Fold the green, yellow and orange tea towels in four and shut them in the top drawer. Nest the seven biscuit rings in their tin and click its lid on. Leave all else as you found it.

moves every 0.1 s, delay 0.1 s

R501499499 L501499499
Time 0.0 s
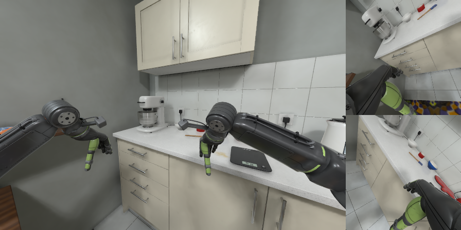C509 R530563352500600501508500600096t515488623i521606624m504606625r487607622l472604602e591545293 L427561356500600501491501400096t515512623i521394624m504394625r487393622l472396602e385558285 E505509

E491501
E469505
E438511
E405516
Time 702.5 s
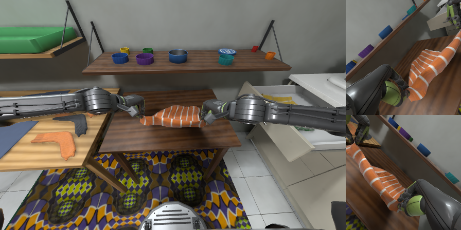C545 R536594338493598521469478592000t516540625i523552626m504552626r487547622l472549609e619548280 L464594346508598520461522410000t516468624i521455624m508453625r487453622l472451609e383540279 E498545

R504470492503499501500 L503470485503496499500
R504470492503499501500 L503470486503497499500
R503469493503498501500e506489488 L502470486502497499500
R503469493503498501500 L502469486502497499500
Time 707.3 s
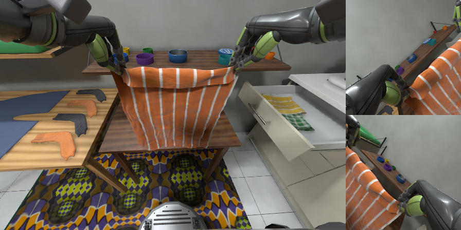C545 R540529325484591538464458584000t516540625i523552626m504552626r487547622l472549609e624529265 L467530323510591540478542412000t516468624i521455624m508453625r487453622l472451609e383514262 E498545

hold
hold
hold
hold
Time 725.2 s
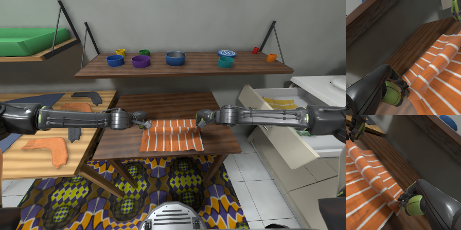C545 R536624352495599511461488591000t515543624i523553627m504552626r487547622l472549609e611551290 L462624350503599512476512404000t517467624i521454624m508453626r487453622l472451609e391548290 E498545

R500510485495500498500e498500502 L500510485495500501500
R500508489497500499500e499502501 L500508488497500501500
R499503493e499500501
R500501497e499499501 L500501497499500500500
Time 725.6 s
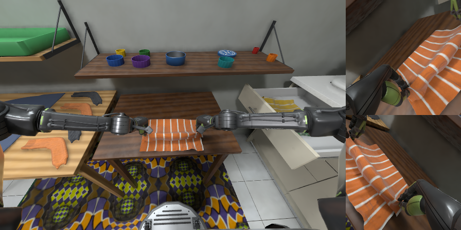C545 R536628346497600505461494592000t515543624i523553627m504552626r487547622l472549609e611551291 L462629345501600506476506403000t517467624i521454624m508452626r487453622l472451609e392548290 E498545

Re499498501
hold
hold
hold
R499499497 L499499498
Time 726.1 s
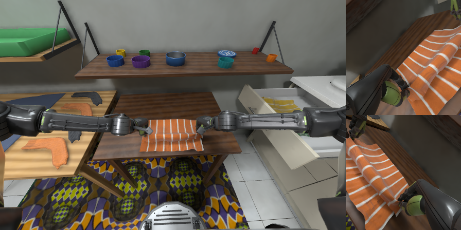C545 R536629346497600505461495592000t515543624i523553627m504552626r487547622l472549609e611552291 L462630344501600505476505403000t517467624i521454624m508452626r487453622l472451609e392548290 E498545

R499500495 L498500496
R498502494500500499500 L498501494
R498502493 L498502492
R498504493 L498504493
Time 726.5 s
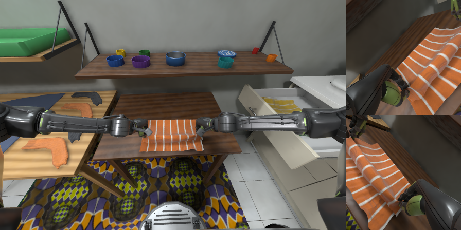C545 R535630344498600505460495592000t515543624i523553627m504552626r487547622l472549609e611552291 L462630343501600505476505403000t517467624i521454624m508452626r487453622l472451609e391549290 E498545

R498506494499500500500 L498506495
R499508497 L498507498499500500500
R500509501499500499500 L499508501
R500508504499500499500 L500508503499500501500
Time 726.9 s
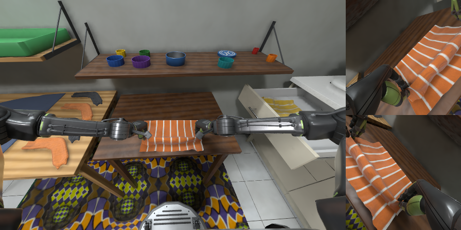C545 R535633343498600504461496592000t515543624i523553627m504552626r487547622l472549609e611554291 L461633341501600504476505403000t517467624i521454624m508452626r487453622l472451609e391551289 E498545

R500508505499500499500 L500507505499500501500
R500507505499500499500 L500506506498500500500
R500506506498500499500 L499506506
R500505506m501489494 L499505506499500500500
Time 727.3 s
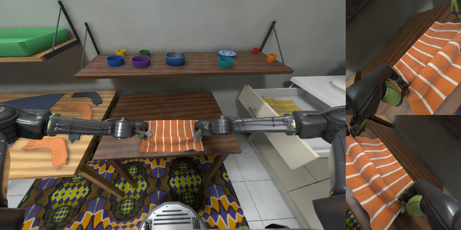C545 R535637345500600502460498592000t515543624i523553627m504552626r487547622l472549609e608556293 L461637344501600502476502403000t517467624i521454624m508452626r487453622l472451609e393552291 E498545

R500504506 L500505505499500501500
R500503504499500500500 L500504504
R500502503 L500502503
L499500501500500500500
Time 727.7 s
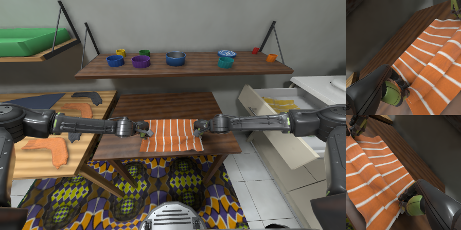C545 R535639347500600500460500592000t515544624i523553627m504552626r487547622l472549609e607556295 L461639346500600501476501403000t517467624i521454624m508452626r487453622l472451609e394553292 E498545

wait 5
L500500500
hold
hold
L499500499
